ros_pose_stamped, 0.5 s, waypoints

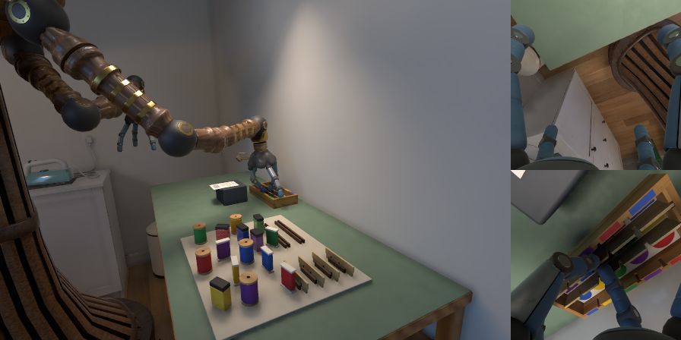R 752 -374 48, 7 -3 -100, 94 -34 8, 5, tips 0 -6 177, 141 0 160, 0 18 181, -140 0 160. L 447 139 252, 0 0 -100, 0 -100 0, 195, tips 0 110 179, 110 0 179, 0 -110 179, -110 0 179. Base. Camera -55 -1157 409, 67 70 -24, 71 -70 -5
right_pose: {position: {x: 0.7520, y: -0.3735, z: 0.0483}, orientation: {x: 0.818, y: 0.574, z: 0.020, w: 0.034}}
right_gripper: {position: 0.0049}
right_thumb: {thumb_x: 0.0000, thumb_y: -0.0063, thumb_z: 0.1772}
right_index: {index_x: 0.1405, index_y: 0.0000, index_z: 0.1603}
right_middle: {middle_x: 0.0001, middle_y: 0.0183, middle_z: 0.1807}
right_ring: {ring_x: -0.1400, ring_y: 0.0000, ring_z: 0.1605}
left_pose: {position: {x: 0.4473, y: 0.1392, z: 0.2523}, orientation: {x: -1.000, y: 0.000, z: 0.001, w: 0.001}}
left_gripper: {position: 0.1954}
left_thumb: {thumb_x: 0.0000, thumb_y: 0.1097, thumb_z: 0.1789}
left_index: {index_x: 0.1098, index_y: 0.0000, index_z: 0.1788}
left_middle: {middle_x: 0.0000, middle_y: -0.1098, middle_z: 0.1788}
left_ring: {ring_x: -0.1098, ring_y: 0.0000, ring_z: 0.1788}
base: {forward: 0.0000, left: 0.0000, turn_left: 0.000}

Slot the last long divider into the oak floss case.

right_pose: {position: {x: 0.7527, y: -0.3741, z: 0.0488}, orientation: {x: 0.818, y: 0.573, z: 0.019, w: 0.035}}
right_gripper: {position: 0.0232}
right_thumb: {thumb_x: 0.0000, thumb_y: -0.0238, thumb_z: 0.1799}
right_index: {index_x: 0.1398, index_y: 0.0000, index_z: 0.1602}
right_middle: {middle_x: 0.0001, middle_y: 0.0198, middle_z: 0.1795}
right_ring: {ring_x: -0.1403, ring_y: 0.0000, ring_z: 0.1599}
left_pose: {position: {x: 0.4471, y: 0.1394, z: 0.2524}, orientation: {x: -1.000, y: 0.000, z: 0.000, w: 0.001}}
base: {forward: 0.0001, left: -0.0001, turn_left: 0.000}
